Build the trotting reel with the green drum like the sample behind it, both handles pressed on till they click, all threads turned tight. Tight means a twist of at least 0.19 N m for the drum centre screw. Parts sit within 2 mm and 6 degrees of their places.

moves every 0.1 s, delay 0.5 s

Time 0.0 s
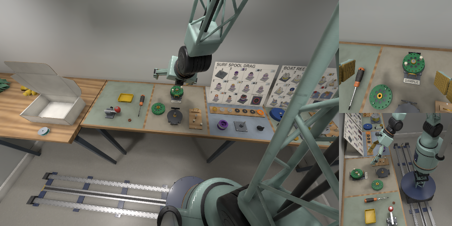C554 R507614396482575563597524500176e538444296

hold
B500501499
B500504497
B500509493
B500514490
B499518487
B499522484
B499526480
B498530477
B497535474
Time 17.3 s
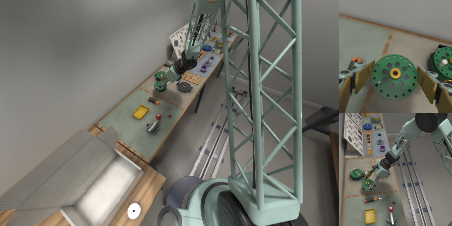C554 R484656435445579528545500589102e538486360

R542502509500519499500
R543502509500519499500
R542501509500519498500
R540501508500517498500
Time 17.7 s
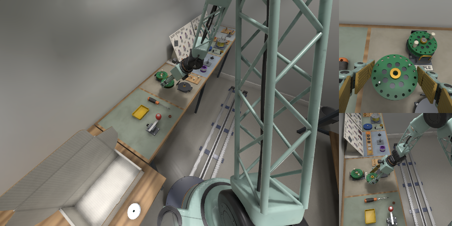C554 R501652439454578541567501574102e544479353

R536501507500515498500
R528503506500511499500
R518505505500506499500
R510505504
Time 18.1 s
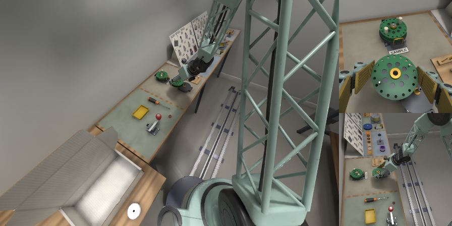C554 R519652443466578552585501553102e550478352

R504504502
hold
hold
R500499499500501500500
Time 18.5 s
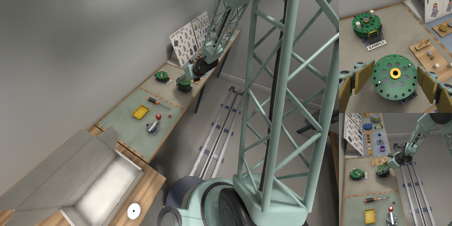C554 R533654445477579557593501536102e553478352

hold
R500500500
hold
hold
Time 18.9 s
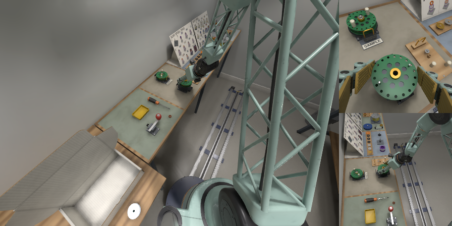C554 R535655446479579558594500535102e554479354

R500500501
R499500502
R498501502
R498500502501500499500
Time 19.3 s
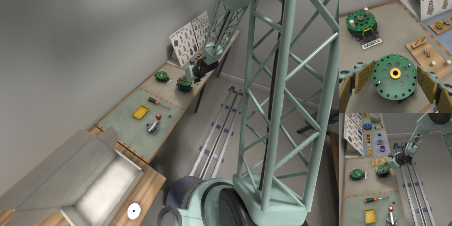C554 R535655446479579558594500534102e554479354

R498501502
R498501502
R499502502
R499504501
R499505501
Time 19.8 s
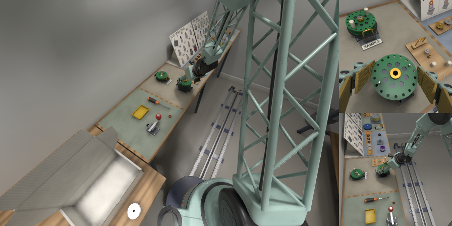C554 R535656446479579558594500534102e554479354

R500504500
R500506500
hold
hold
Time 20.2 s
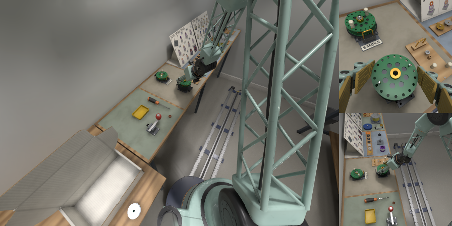C554 R534657447480579558594499534102e553480355

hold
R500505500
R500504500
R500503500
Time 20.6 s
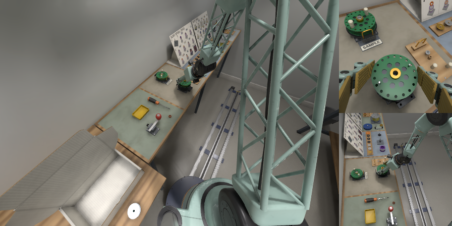C554 R534657448480578559594499534102e552481356

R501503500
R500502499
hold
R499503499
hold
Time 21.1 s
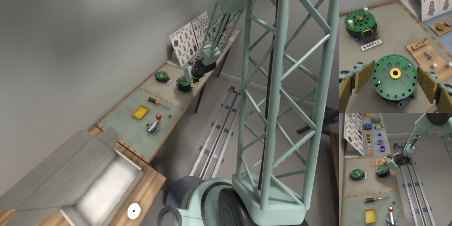C554 R534657448480578559594499534102e552481356

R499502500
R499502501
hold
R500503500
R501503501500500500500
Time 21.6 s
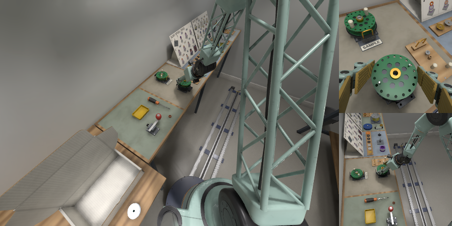C554 R534657448480578559594499534102e552481356

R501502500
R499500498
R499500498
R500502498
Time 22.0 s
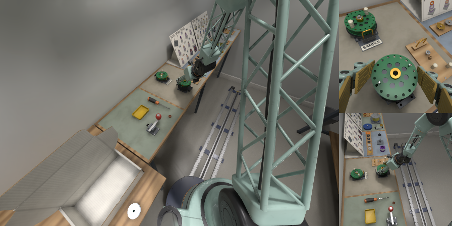C554 R534657448480579558594499534102e552481356

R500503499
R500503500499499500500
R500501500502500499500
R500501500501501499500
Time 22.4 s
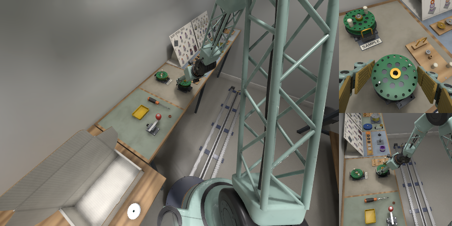C554 R534658448480579558594499534102e552481356

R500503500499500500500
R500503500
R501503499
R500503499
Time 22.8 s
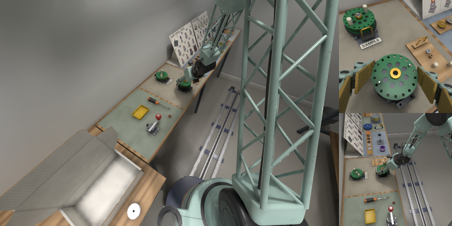C554 R534659448480579558594499535102e553482357

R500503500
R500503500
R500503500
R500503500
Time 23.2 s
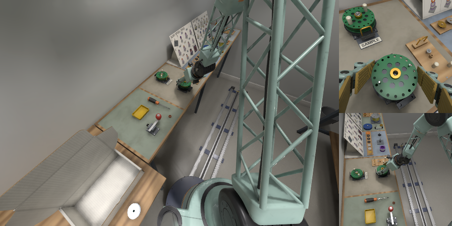C554 R534660448480579558594498535102e552483358

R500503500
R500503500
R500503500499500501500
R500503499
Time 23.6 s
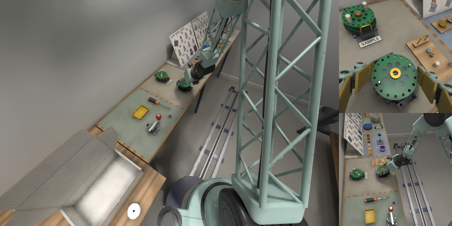C554 R534662448480579558594498534102e552484359

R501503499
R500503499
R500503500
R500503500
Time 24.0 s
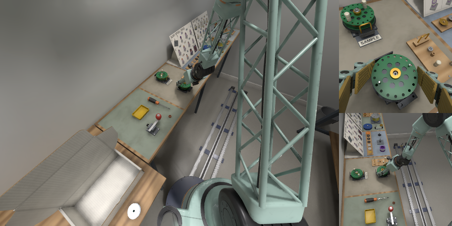C554 R534663448480579558594498534102e552485360

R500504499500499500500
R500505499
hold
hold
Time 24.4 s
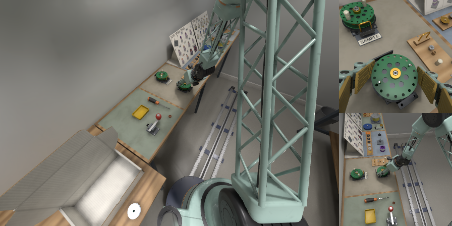C554 R534665448479579558594499534102e553487361

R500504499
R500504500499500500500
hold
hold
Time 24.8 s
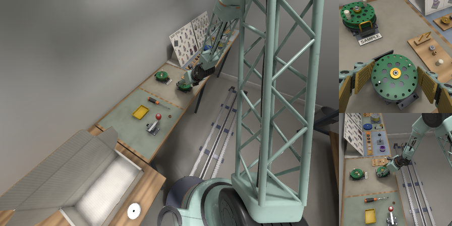C554 R534665448479579558594500535102e553487362

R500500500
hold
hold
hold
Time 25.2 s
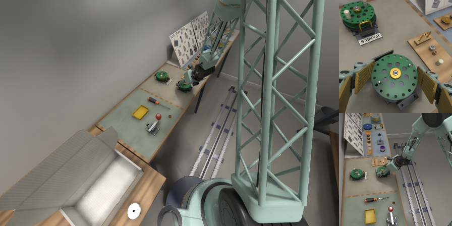C554 R534665448478579557594500535102e553487361

hold
R500500500500500500518
hold
hold
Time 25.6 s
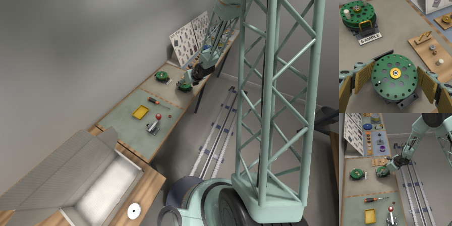C554 R534665448479580557594500535102e553487361

hold
hold
hold
R500497500
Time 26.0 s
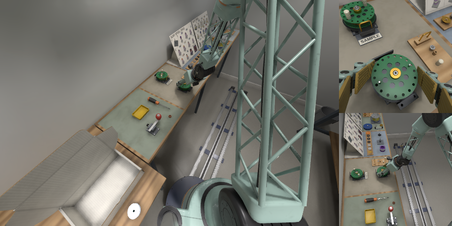C554 R534665448479579557594500535105e553487361

R500491499
R501483499
R503476501499499500500
R504477504498497500460
R504484508498494499460
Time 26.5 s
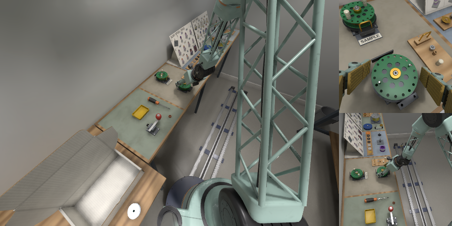C554 R534665448479579557594500535120e553487361

R505491511497492498460
R504496509497491498460
R504499508497491498460
R503501508497492498460
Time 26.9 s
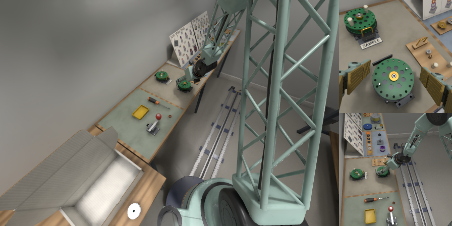C554 R535657448478579557593500536120e554482357

R503501507497492498460
R503501507498491498472
R503501508498491498500
R503501509497492498500
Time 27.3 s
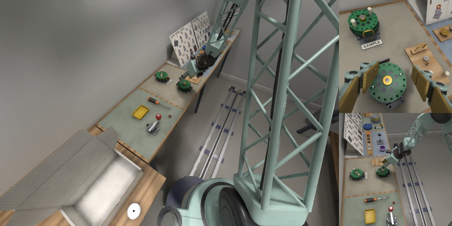C554 R537653452474582550588499547074e557479354

R504500509497492497500
R505501510496491496500
R505502511496490496500
R506502513496490495500
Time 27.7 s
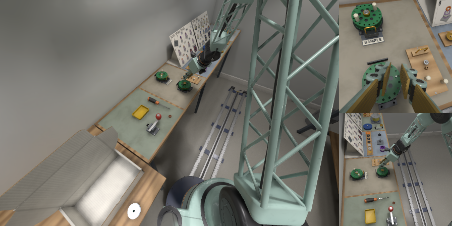C554 R538654456471585543581498558025e560481356

R507502515495492494500
R507503518494493493500
R509504521494494491500
R511504524493498490500
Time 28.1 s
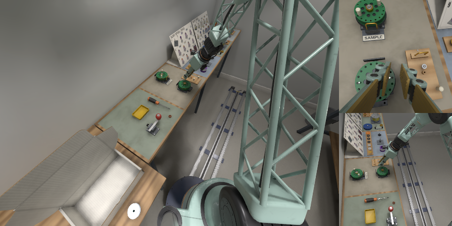C554 R540654460470589534573498569025e562485359

R511506527492503489500
R511508527491508489500
R510510524492512490500
R508512518493514491500
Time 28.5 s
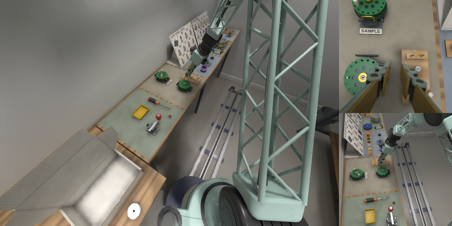C554 R543655467474594522563499578025e562491365

R505514512494513493500
R501513507496510495500
R500509503497507497500
R500504501
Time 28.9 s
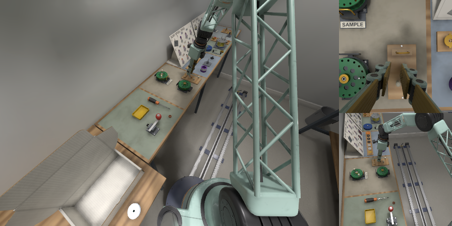C554 R548658478489599509568500573025e558503374

R500502500
hold
hold
R500504500
